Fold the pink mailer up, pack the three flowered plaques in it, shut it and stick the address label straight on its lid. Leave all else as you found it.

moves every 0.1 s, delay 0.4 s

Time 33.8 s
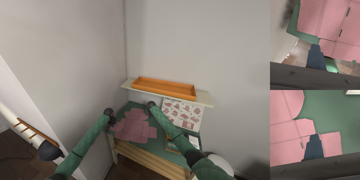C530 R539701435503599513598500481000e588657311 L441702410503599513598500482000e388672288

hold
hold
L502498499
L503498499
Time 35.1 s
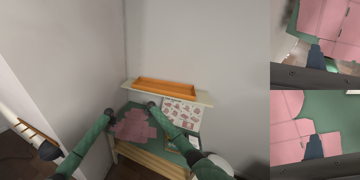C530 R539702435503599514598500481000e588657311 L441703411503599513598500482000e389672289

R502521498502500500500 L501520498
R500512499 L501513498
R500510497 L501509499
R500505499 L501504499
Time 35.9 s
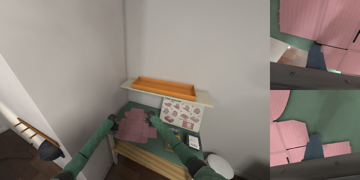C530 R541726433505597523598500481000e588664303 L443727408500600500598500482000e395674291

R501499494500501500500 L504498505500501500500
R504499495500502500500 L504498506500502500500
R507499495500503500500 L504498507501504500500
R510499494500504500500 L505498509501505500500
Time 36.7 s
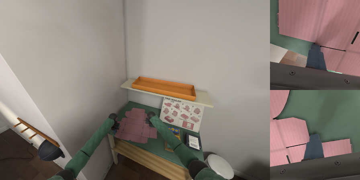C530 R543726431506597523597500477000e589665301 L445727412500600500597500477000e397672295

R508499494500504500500 L507498510501505500500
R509499494500505500500 L507498510500505500500
R507499495500504500500 L506498508500504500500
R506496496500503500540 L505496508
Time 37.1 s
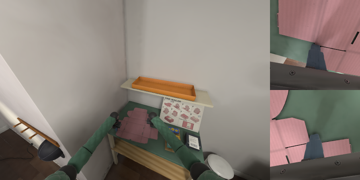C530 R546726429507597523595500470000e591666299 L447727417500600500596500471000e399670299

R501482497500501500540 L503482508500501500500
R494469497499500501540 L503467512
R478472494496500502540 L508471526
R464487490493500502539e477496516 L514486539
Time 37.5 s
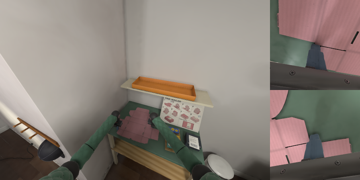C530 R549726427509597522594500465000e592667297 L449727421500600500594500465000e401669303

R456496488492500502500e471497517 L517495546
R458497488493500503500e471497515 L517496546
R455496487493500503500 L518495547
R458495486493500503500 L517494545
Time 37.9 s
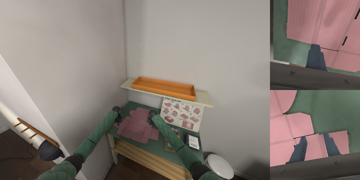C530 R540717425506598517594500465060e588667300 L453717432500600500594500465000e406663314

R456495485492500503500 L518493545
R460496487493500503500 L517494542
R474497492496500502500 L511495526
R491498496
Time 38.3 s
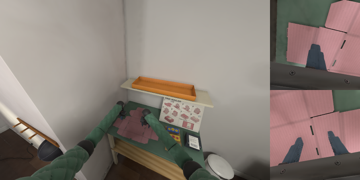C530 R524716420503600508594500465060e581667301 L459717449500600499594499465000e417654326

hold
R500497499500500500500 L501497498
R501498499
hold
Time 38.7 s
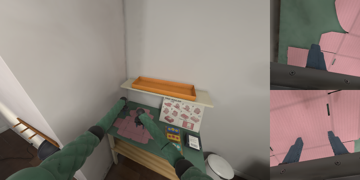C530 R511716416500600500593500465060e570667303 L464716463500600499594500465000e432639341

hold
hold
R500514501 L500512498
R499528502 L500525498
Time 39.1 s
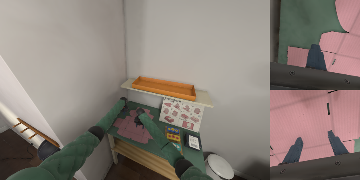C530 R511715416500600500593500465060e570667303 L464716463500600500594500465000e432639341

R499528500 L501525497
R501517500 L500515498
R501511499 L500509497
R501509498 L500505496
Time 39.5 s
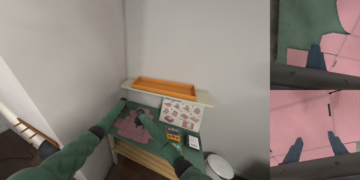C530 R510721417500600500594500465060e568667303 L464721464500600499594500465000e434638342

R501510498 L500502496
hold
L500501497
hold
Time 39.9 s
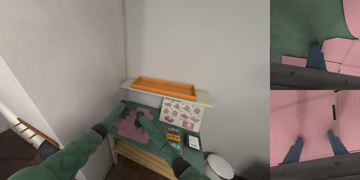C530 R510726418500600500594500465060e567667304 L464727464500600500594500465000e437636344

hold
L503500496
L506499495
L507498495
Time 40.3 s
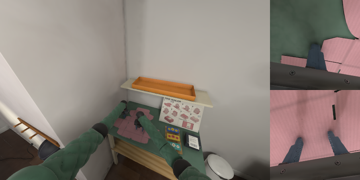C530 R510726419500600500594500465060e567667305 L464727465500600500594500465000e438635346

L505496496
L503492497
L504486497
L506482496
L509480495
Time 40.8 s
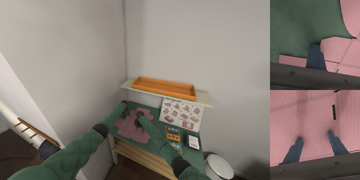C530 R510726419500600500594500465060e567667305 L466727464500600500594500465000e439636345

L513481494
L516483493
L520486492
L523490490
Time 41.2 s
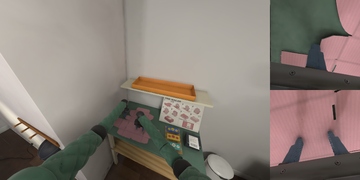C530 R510726418500600500593500465060e567667305 L466722464499600500594501465000e436638343

L528493489499500496500
L530496488498500493500
L529499489497500491500
L526509489497500492500
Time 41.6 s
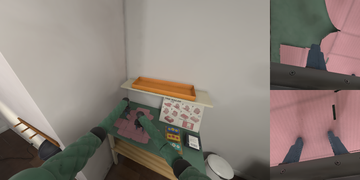C530 R511726419500600500593500464060e567667305 L472715462499600500594501465000e435640342

L524516490497500492500
L521520491497500493500
L515521493
L508519495500500498500
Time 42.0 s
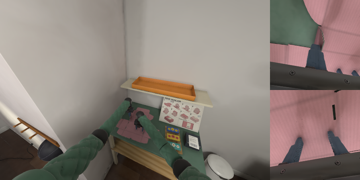C530 R510726418500600500593500464060e567667305 L483714458508600497593491465000e438643340

L503510496
L500497498
L498478499500500501500
L495458500
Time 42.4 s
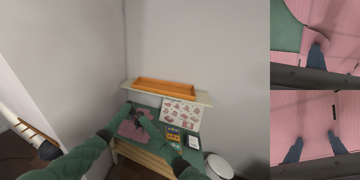C530 R510726418500600500593500464060e567667305 L491723455516599494592483465000e444643339

L487450498501500502500e481498502
L476456494501500504500
L463472489502500506500
L454487484502500508500
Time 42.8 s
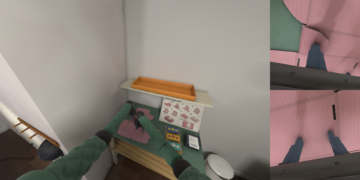C530 R510726418500600500593500464060e567667305 L490719455516599494592483465000e444644338

L449498478503500509500
L451502475503500508500
L458508468501500505500
L465512463
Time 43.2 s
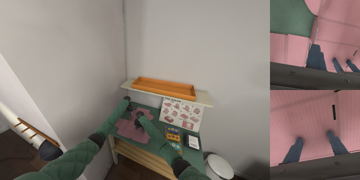C530 R510726418500600500593500464060e567667305 L479705452509600497593490465000e432648335

L471515458
L474516458
L475516457
L476515460
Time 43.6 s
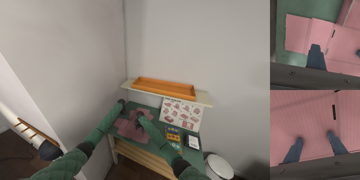C530 R510726419500600500593500464060e567667305 L460707440500600500594500465000e415657325

L485509474
L495503490
hold
hold
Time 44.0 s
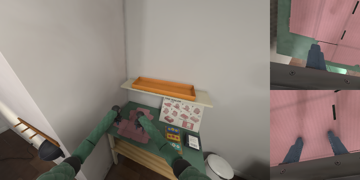C530 R511726419500600500593500464060e567667305 L449714423500600500594500465000e402666309

L503513499
L503526498
L502525498
L501515500
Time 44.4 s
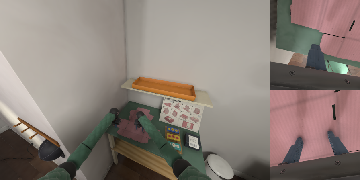C530 R511726419500600500593500464060e567667306 L447716419500600500594500465000e398668303

L501510499
L502507499
L504503498
L507500497
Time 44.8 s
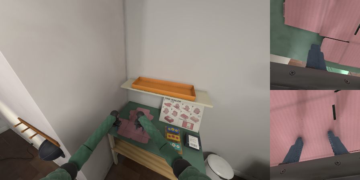C530 R511726419500600500593500464060e567667306 L447724419500600500594500465000e399670302

L507499497
L504497498
L504493498
L505488498
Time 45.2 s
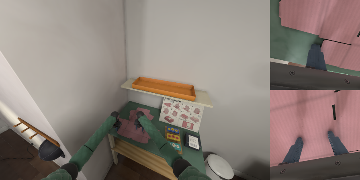C530 R511726419500600500593500464060e567667306 L448727419500600500594500465000e400670302

L507483497
L509481496
L512481495
L516483494
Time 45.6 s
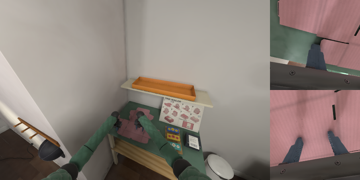C530 R511726419500600500593500464060e567667305 L449725418499600500594501465000e400670301

L520487493
L524490491
L528494490499500496500
L530496489498500493500
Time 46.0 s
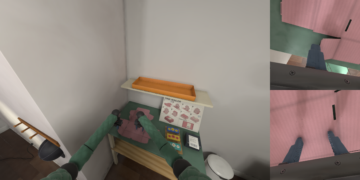C530 R511726419500600500593500465060e568667305 L451718417499600500594501465000e400670302

L528500489497500492500
L527509489497500491500
L524517490497500492500
L521521492497500493500
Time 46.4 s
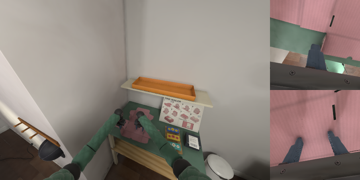C530 R511726419500600500594500465060e567667306 L460714414502600499594498465000e403671302

L515521494499500496500
L509520496
L504511497
R503507497500500500460 L501498499
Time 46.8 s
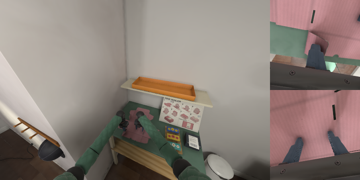C530 R510726419500600500594500465060e567667306 L471719410514599495593485465000e409674299

R511494496500500500460 L500480500
R523480495500500500460 L499462502500500501540
R535472500500500500460e524494504 L503454507501500503540
R540476507500500500465e523490509 L509463513502500504540
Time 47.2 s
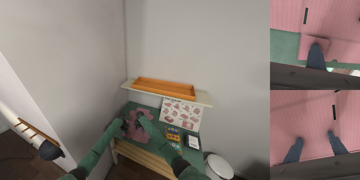C530 R510726419500600500594500465060e567667306 L474725409516599494592483465000e412676297

R543485513e519487513 L517484523502500506539
R542493517 L522508530502500508500
R544496520 L525520534503500509500
R543497520 L523521532503500508500
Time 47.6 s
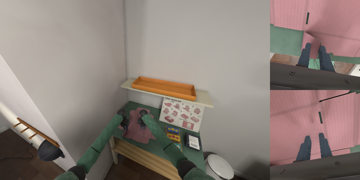C530 R521719418500600500593499464019e574667303 L474711410514599495593486465032e411674298

R543496518 L514512519503500504500
R539496516 L505502505502500501500
R526496509
hold
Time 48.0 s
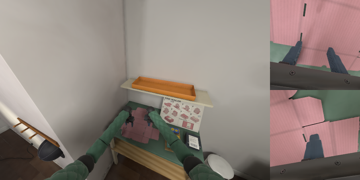C530 R538716426500600500593500465000e582663306 L483715423502600498594497465060e420668311

hold
L499500500
hold
R500499500
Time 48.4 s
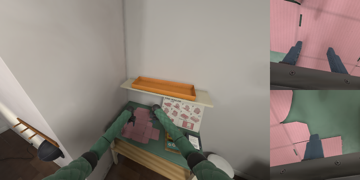C530 R551715431500600500593500464000e588659309 L485716426500600500594500465060e424666314

R500499500 L499499499
R499499500 L499499499
hold
hold
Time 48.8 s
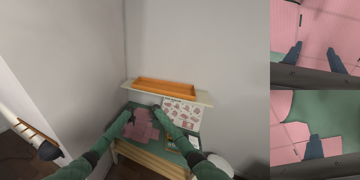C530 R551715431500600500593500464000e588659309 L485717426500600500594500465060e424666314

hold
R500511499 L501513498500499500500
R500522500 L502526498
R500524499 L502526497
R500516500 L501514499
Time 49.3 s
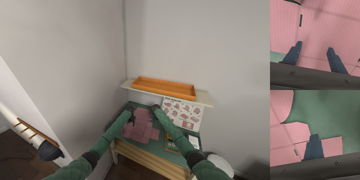C530 R551715432500600500593500465000e588659309 L485717426500600500594500465060e424666314

R500512499 L500510499
R499508499 L500510498
R497504500 L500511498500500500500
R494501502
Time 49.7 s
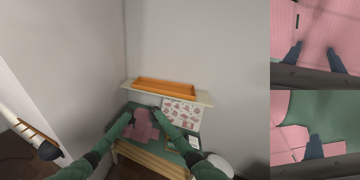C530 R551723432500600499594500465000e586659309 L485725426500600500594500466060e426667313

R493500503
R495498502
R497493501500499500500
R497488501
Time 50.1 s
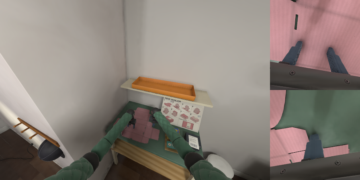C530 R551727433500600500593499464000e584659311 L486726428500600501594500466060e427667315

R495483501500499501500
R492480502
R488480503
R484481505
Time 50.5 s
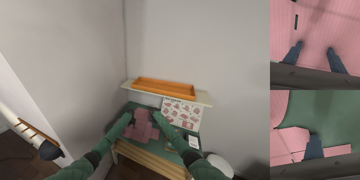C530 R550726434501600499594499465000e583659312 L486726428500600500594500466060e427667315

R480485506
R477489507501500501500e487491513
R472492508502500504500
R469496509502500506500
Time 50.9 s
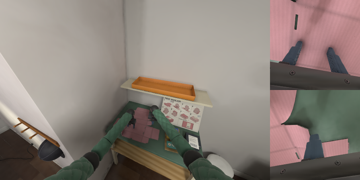C530 R548719435501600499594499466000e583658314 L485726428500600500594500466060e427667315

R471500510503500508500
R475508508504500509500
R477515507504500508500
R480520506503500507500
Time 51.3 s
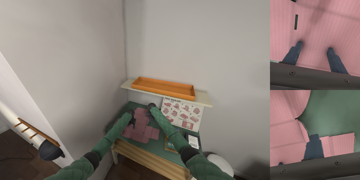C530 R540714438499600500594501466000e579655317 L486726428500600500594500466060e427666316

R485522504
R492519502
R497510501
R500498499
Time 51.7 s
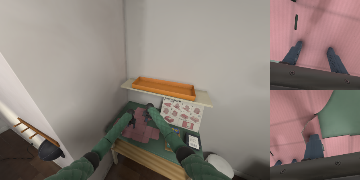C530 R529717441488599504593513466000e573656318 L486726428500600500594500466060e427667315

R501480499
R504461498
R510452494500500499500
R517456487499500497500
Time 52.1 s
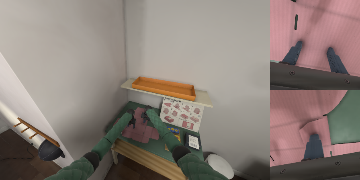C530 R525725443484599505593517466000e568656319 L486726428500600500594500466060e427667315

R527471477497500494500
R535486470496500492500e529504489
R539497466496500492500
R540501465497500493500
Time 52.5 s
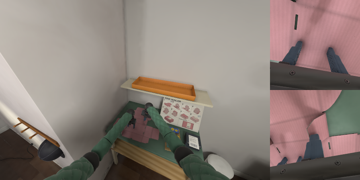C530 R527712442485599506593516466000e573656317 L486726427500600500594500466060e427667315

R537507463498500495500
R534510463498500497500
R531515462
R528517463
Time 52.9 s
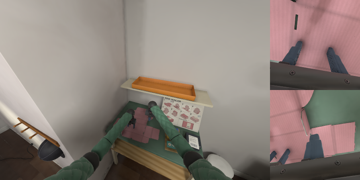C530 R539704431495600502594506466000e585659311 L486726428500600500594500466060e427667315

R527518463
R526517465
R516511478
R506504491
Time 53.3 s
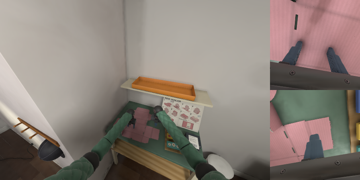C530 R554708416500600500594500466000e597665297 L486726428500600500594500466060e427667315

R499499500500500499500
hold
hold
R499513500500499500500
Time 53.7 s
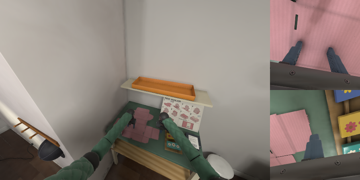C530 R563715403500600500594500466000e606670284 L485726428500600500594500466060e427666316

R499526501
R499526500
R500515500
R500509499
